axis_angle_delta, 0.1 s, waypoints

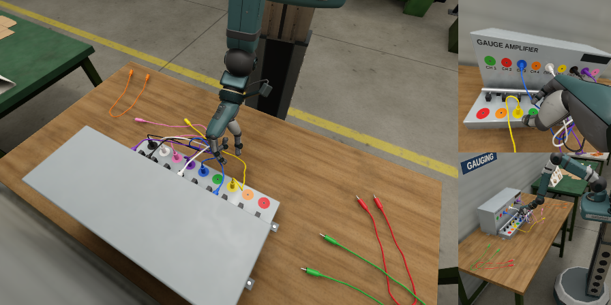R 635 26 955, 28 41 -87, 83 -56 0, 16, tips 15 25 124, 15 69 125, 6 43 75. Camera 929 135 1447, -51 -20 -83, -35 94 -1

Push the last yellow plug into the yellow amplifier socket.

position: -0.8 -0.8 0.0; gripper: 0.9; thumb: 0.1 0.8 -0.1; index: 0.0 -0.6 -0.1; middle: 0.0 0.0 -0.1
